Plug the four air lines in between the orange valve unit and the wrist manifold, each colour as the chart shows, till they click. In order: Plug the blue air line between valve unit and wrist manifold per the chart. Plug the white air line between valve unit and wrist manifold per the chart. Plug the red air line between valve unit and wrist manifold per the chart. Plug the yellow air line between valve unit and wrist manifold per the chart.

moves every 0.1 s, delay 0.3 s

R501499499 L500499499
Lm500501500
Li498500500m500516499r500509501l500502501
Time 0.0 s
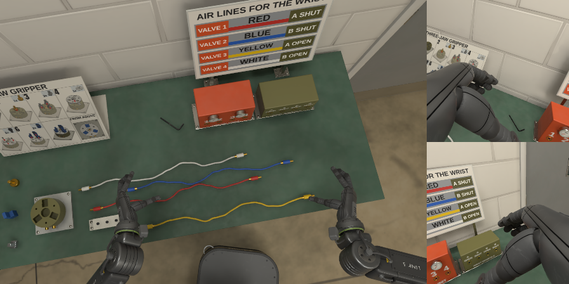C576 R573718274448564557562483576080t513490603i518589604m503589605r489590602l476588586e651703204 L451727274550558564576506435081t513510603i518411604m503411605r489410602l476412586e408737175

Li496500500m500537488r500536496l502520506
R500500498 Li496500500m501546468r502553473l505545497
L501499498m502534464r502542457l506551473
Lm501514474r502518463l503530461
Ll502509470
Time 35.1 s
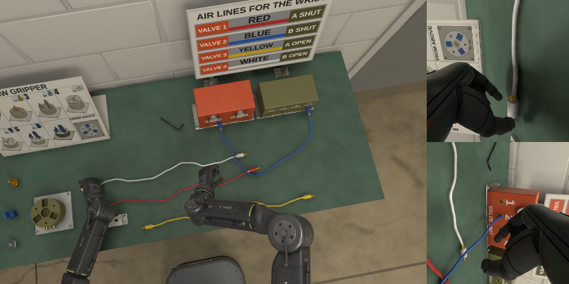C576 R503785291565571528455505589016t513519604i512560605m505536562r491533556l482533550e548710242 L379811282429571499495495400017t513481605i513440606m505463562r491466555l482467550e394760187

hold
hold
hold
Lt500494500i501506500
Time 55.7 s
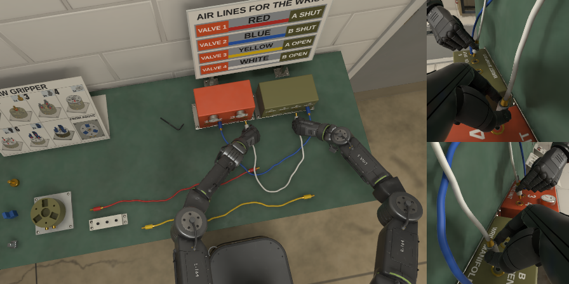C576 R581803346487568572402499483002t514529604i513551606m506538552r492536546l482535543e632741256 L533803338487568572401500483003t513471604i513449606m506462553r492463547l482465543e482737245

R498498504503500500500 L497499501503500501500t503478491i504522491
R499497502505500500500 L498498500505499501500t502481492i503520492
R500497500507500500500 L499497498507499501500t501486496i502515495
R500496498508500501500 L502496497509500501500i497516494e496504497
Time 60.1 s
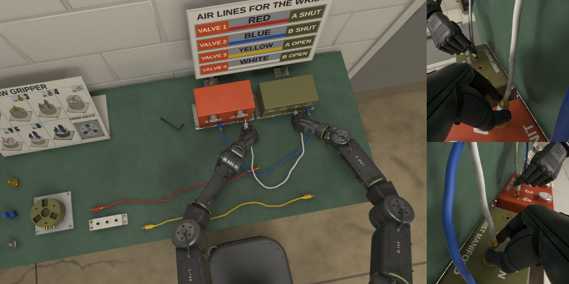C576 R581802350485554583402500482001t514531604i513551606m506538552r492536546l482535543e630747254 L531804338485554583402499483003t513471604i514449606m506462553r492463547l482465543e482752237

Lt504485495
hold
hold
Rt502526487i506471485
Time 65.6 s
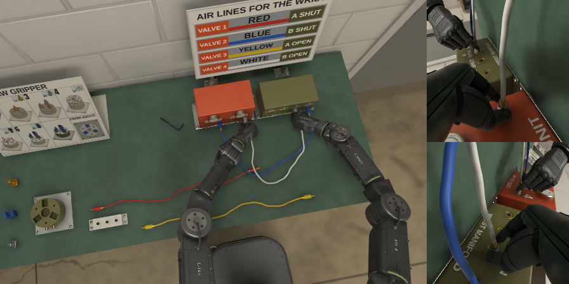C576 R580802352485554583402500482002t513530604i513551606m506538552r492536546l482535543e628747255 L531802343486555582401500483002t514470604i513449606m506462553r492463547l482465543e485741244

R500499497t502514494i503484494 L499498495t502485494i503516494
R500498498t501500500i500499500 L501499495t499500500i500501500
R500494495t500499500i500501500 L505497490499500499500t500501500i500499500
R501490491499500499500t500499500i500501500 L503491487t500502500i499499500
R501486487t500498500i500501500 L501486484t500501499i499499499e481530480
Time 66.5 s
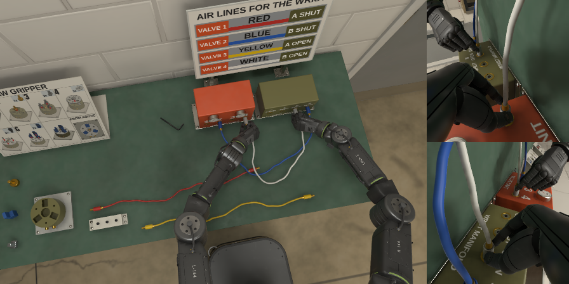C576 R581798349486555582401501483006t513527604i513554606m506538552r492536546l482535543e634744253 L532799339487557581401501483007t514474604i513447605m506462553r492463547l482465543e480749239

R488477468495515500500t499498500m500500505r500499503 L453474464496480500500t499502500m500501506r500500504l500501502
R487482473495518501500m500500505 L445480466496477500500m499500505r500501502l500500501
R490487478495520500500m500500504r500500502l501500501 L440486468496476499500r500500502l500500501
R493491482495522499500l501500501e471443522 L438490470497475499500m500500502e483511478
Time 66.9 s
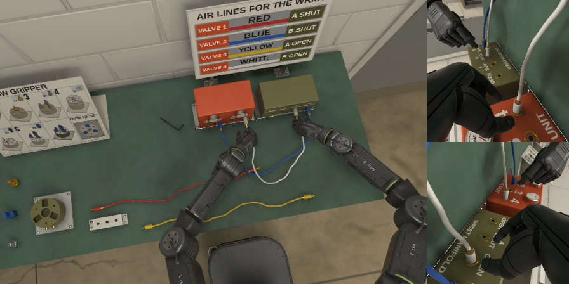C576 R580791340494559581400501492016t513519604i513560605m506536558r492534551l482533546e644727254 L525791329478560577404500473017t513481604i513440605m506464558r492466551l482467547e469759227

R494494485495523498500l501500501e470459518 L438494472497474499500i500501500m500500501e481512470
R491496486495523498500r500500502l500500501e470474515 L438495474497474499500r500500502l500500501
R489498487495523498500l500500502e472486513 L438497475497474499500l500500501
R486499488496523498500e473494512 L438498477497474499500l501500502
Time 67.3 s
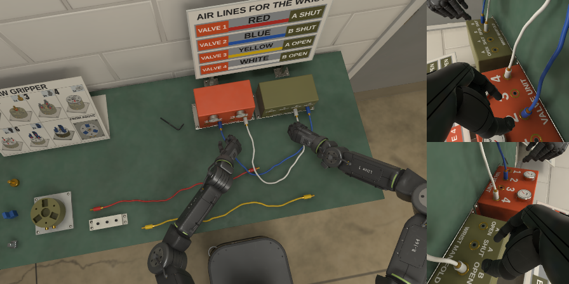C576 R576786333512563577401500516016t512519604i513560605m506536562r492534554l482533548e637707261 L503786318458564564416499446017t513481604i513440605m505464562r492466553l482467548e461764216

R486500489496522498500e477502510 L439500478497474499500
R485500490497522499500e479508509 L440501480497474499500
R486501491497522500500e481514508 L442502481497474499500
R487502491497522500500e479517508 L443502482497474499500
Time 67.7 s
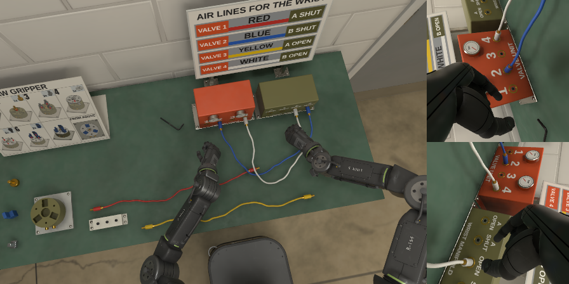C576 R573786330531566568408502540016t512519604i513560605m506536562r492534555l482533550e630704265 L483785311443566548434498425017t513481604i513440605m505464562r492466555l482467550e456766209

R487502492497522500500e479520507 L445503482498474498500
R488503493497522500500e477520507 L447504483498474498500
R488503494498522501500 L449505485498474498500
R489504495498522501500 L453506486498474499500
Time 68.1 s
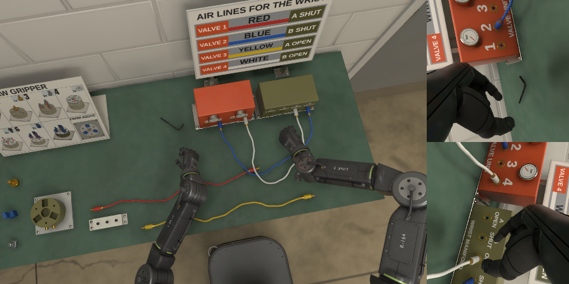C576 R570786327545568558419503558016t512519604i513560605m506536562r492534555l482533550e624708267 L466786305434568531454496411017t513481604i513440605m505464562r492466555l483467550e453766204

R491505495499521501500 L460506489499475499500
R493505497499519500500e472510505 L470506491499478499500
R495505497500515500500e475505504 L480506494499482499500
R497504498500511500500e479501503 L489505497499487500500
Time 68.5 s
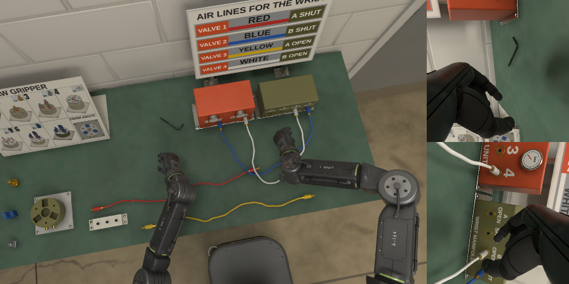C576 R566788325558570542438505578016t512519604i513560605m506536562r492534555l482533550e616713269 L447788300429570508484495401017t513481604i513440605m505464562r492466555l483467550e452766203

R499503498500508500500e485503502 L496504498500491500500
R500502499 L499502499
hold
hold
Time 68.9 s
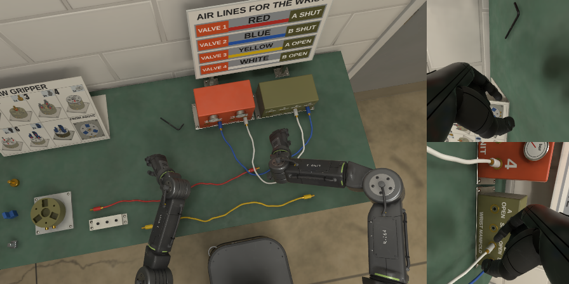C576 R565789324563570532450505586016t512519604i513560605m506536562r492534555l482533550e610714270 L442790298430571496501495400017t513481604i513440605m505464562r492466555l483467550e455767205

hold
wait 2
R502500500 L502499500
hold
hold
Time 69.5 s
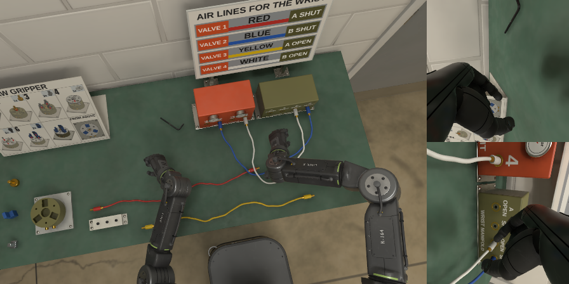C576 R565790324564570531451505587016t512519604i513560605m506536562r492534555l482533550e609715270 L442790298430571494503495400017t513481604i513440605m505464562r492466555l483467550e455767205

L501500500
hold
R501499499
hold
B499502500
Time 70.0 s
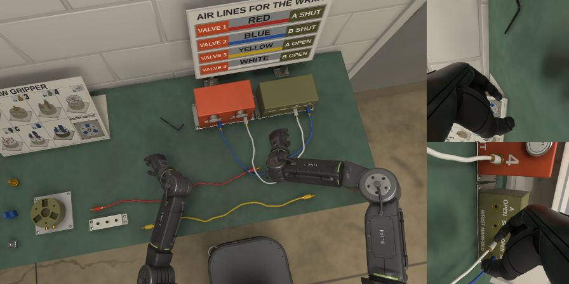C576 R565790325564570531451505587016t512519604i513560605m506536562r492534555l482533550e609715270 L442790299430571494503495400017t513481604i513440605m505464562r492466555l483467550e455767206

B495510500
B490522500
B484534499
B479544499
B475553500
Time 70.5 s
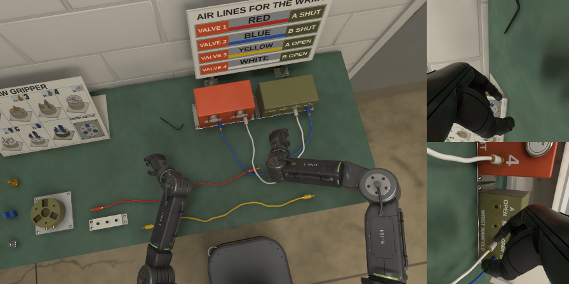C576 R564791324564571531451506587016t512519604i513560605m506536562r492534555l482533550e606715268 L441790298429571494503495400017t513481604i513440605m505464562r492466555l483467550e452767203

B472558500
B471560499
B472559499
B474556500
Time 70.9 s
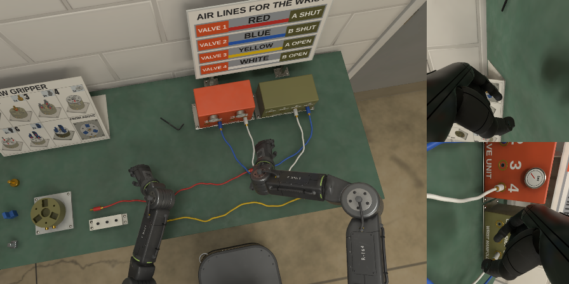C576 R546790311564570531451505587016t512519604i513560605m506536562r492534555l482533550e588715254 L423790285430571495503495400017t513481604i513440605m505464562r492466555l483467550e433767190

B476549500
B480540500
L503498500 B486530499
B492517500
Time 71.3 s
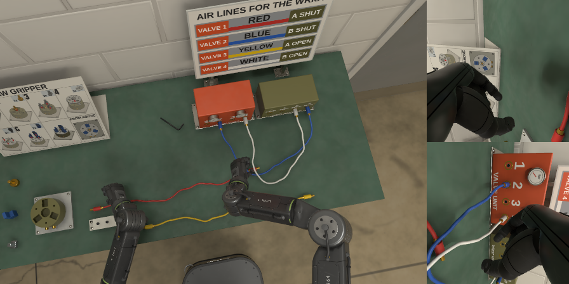C576 R525790295564570531452505587016t512519604i513560605m506536562r492534555l482533550e567715240 L402790270430571495502495400017t513481604i513440605m505464562r492466555l483467550e413767176

hold
hold
hold
hold
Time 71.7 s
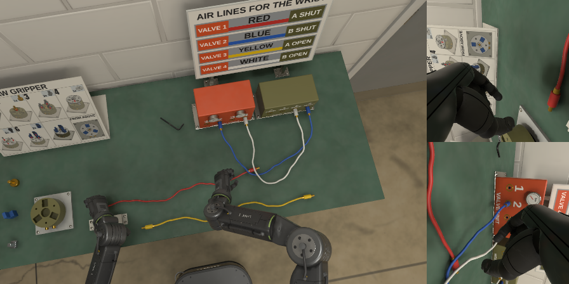C576 R516790288564570531452506587016t512519604i513560605m506536562r492534555l482533550e560715234 L392790263430571495502495400017t513481604i513440605m505464562r492466555l483467550e406767170

hold
hold
hold
hold
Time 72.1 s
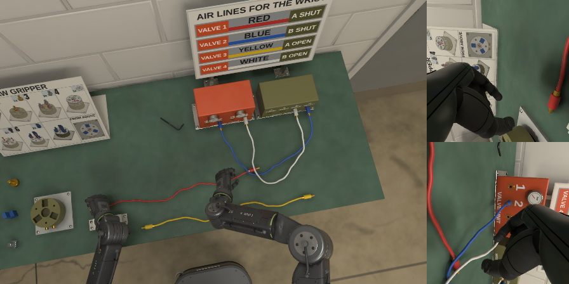C576 R517790289564570531452505587016t512519604i513560605m506536562r492534555l482533550e560715234 L393790263430571495502495400017t513481604i513440605m505464562r492466555l483467550e406767170

hold
hold
hold
hold
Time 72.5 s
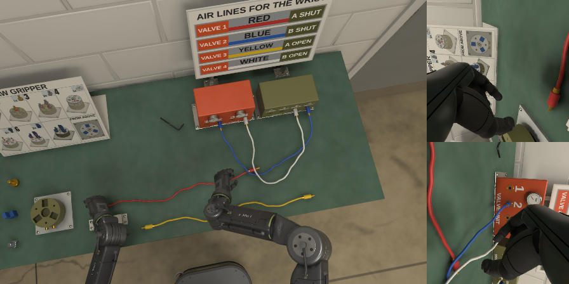C576 R517790289564570531452506587016t512519604i513560605m506536562r492534555l482533550e560715234 L393790263430571495502495400017t513481604i513440605m505464562r492466555l483467550e406767170

L499508498
L498519498
L496534497
L495543497
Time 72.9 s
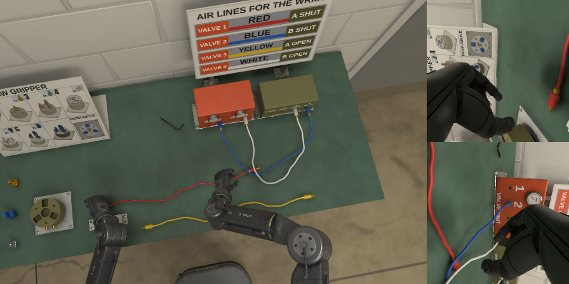C576 R516790289564570531452505587016t512519604i513560605m506536562r492534555l482533550e560715234 L393790263430571495502495400017t513481604i513440605m505464562r492466555l483467550e406767170

L496545496
L497541497500500500500
L499533497
L500525498
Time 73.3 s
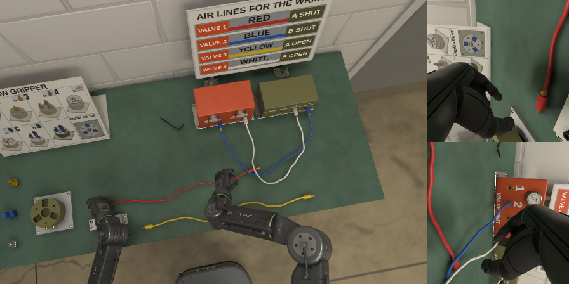C576 R516790289564570531452505587016t512519604i513560605m506536562r492534555l482533550e560715234 L392802263430571494503495400017t513481604i513440605m505464562r492466555l483467550e408769168

L501518499
L500512499
L500507499
hold
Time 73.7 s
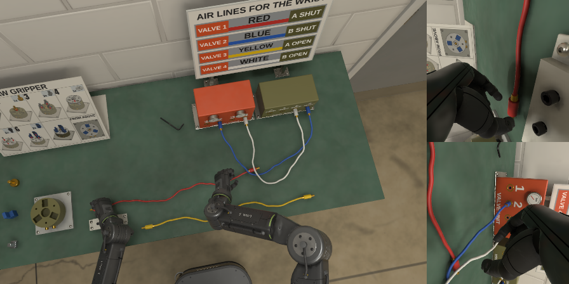C576 R516790289564570531452505587016t512519604i513560605m506536562r492534555l482533550e560715234 L391812262430571494503494400017t513481604i513440605m505464562r492466555l483467550e410771168

hold
hold
Lt499496500i500506500
hold
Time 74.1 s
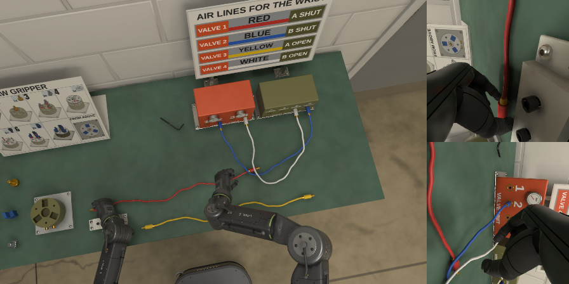C576 R517790289564570531452505587016t512519604i513560605m506536562r492534555l482533550e560715234 L391814262430571495503495400017t513481604i512440605m505464562r492466555l483467550e411771168

Lt500496500i501506500
Lt500496500i501508499
hold
Lt500497500i501507499
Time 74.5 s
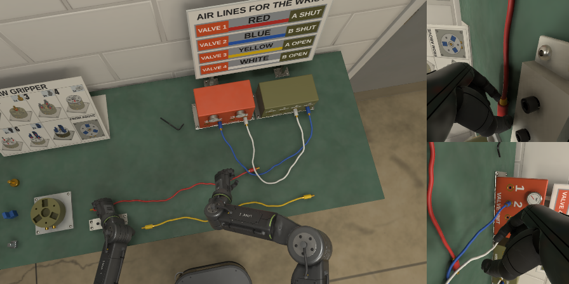C576 R517790289564570531452505587016t512519604i513560605m506536562r492534555l482533550e560715234 L391814262430571495502495400012t512477604i512443606m505464562r492466555l483467550e411771168

Lt500497500i501506500
Lt500496500
Lt500496499i501506498
Lt502485495i503516493m500500498r500500498l500500499
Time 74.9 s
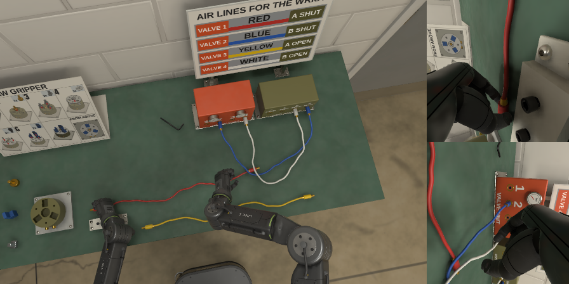C576 R517790289564570531452505587016t512519604i513560605m506536562r492534555l482533550e560715234 L391814262430571495502495400006t513474604i513448606m505464562r492466555l483467550e411771168

Lt503476489i505525487m500500497l500500498
Lt503473487i505527486r500500498
Lt503473487m500500497r500500498l500500498
Lr500500498l501500498
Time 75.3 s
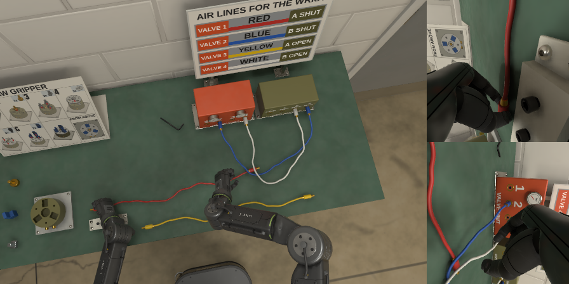C576 R517790289564570531452505587016t512519604i513560605m506536562r492534555l482533550e560715234 L391814262430571495502495400003t513472604i513451605m505463560r492466553l482467548e411771168

L500499499i505527486m500500497r500500498
L500496499t504474488r500500498l500500498
L498492501
L494488503t504477490i505525488m500500498r499500498l500500498
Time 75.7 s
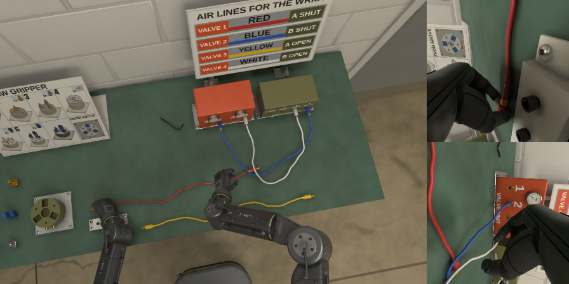C576 R517790289564570531452505587016t512519604i513560605m506536562r492534555l482533550e560715234 L391814262430571495503495400002t512471604i514450605m505463557r492466551l483467547e411771168

L487487506t503485495i503517493m500500498r499500498
L479489510t502489496i502513495m500500498r500499498l500499498
L471493514m500499498
L464496519t501488496r500499499
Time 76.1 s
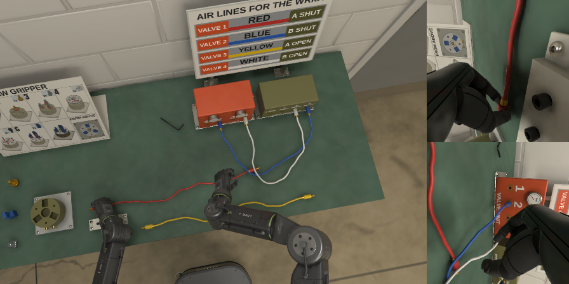C576 R516790289564570531452505587016t512519604i513560605m506536562r492534555l482533550e560715234 L389811264430571494502495400003t513472604i515450605m505463555r491466549l482467544e410770169

L461498520t501486496i502514495l500499500
L461498521t502483494i503517493r500499499
L465498519t503479492i504519492l500499500
L469497516t503477491i504522490
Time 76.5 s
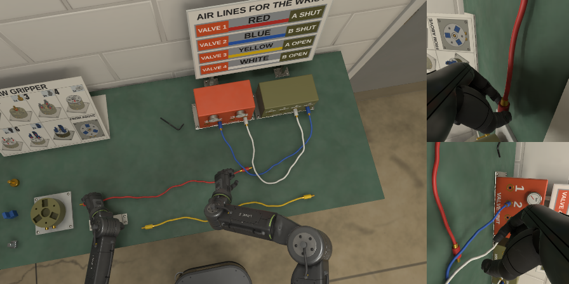C576 R516790289564570531452505587016t512519604i513560605m506536562r492534555l482533550e560715234 L379810269430571494503494400004t513473604i513451605m505462553r492465548l482466543e408766174

L474498513t503474489i505524488
L479498511t504472487i506526486
L484499508
L490498505
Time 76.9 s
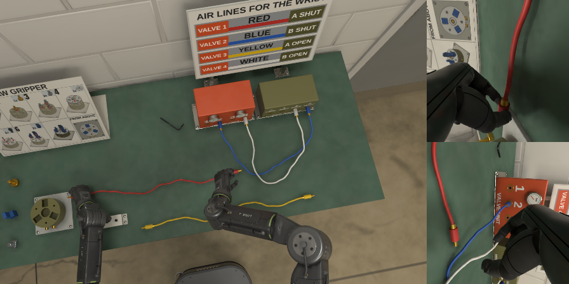C576 R516790289564570531452505587016t512519604i513560605m506536562r492534555l482533550e560715234 L368810275430571494503494400003t513472604i513451605m505462553r492464547l482465543e408760181

L494498503t503476489i505524488
Lt502484494i503516493m500500499
Lt501488496i502512496
hold
